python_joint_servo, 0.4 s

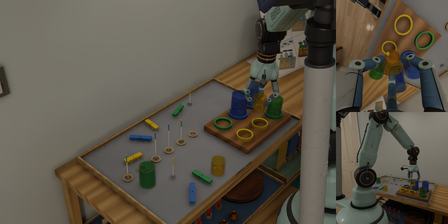R joints 32 6 123 7 43 -38, 308 -194 144, 1 0 -100, 100 2 1, 38, tips 0 -27 146, 25 14 146, -22 13 146. Torso joints 246. Base. Camera -315 882 948, 57 -58 -58, -72 -70 -1
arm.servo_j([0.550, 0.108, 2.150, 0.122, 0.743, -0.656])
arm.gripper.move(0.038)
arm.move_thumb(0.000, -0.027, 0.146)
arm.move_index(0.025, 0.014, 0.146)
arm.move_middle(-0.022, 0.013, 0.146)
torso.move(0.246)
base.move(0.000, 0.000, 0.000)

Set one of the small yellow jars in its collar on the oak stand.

arm.servo_j([0.554, 0.179, 2.216, 0.141, 0.614, -0.761])
arm.gripper.move(0.024)
arm.move_thumb(0.000, -0.016, 0.142)
arm.move_index(0.012, 0.006, 0.141)
arm.move_middle(-0.009, 0.004, 0.140)
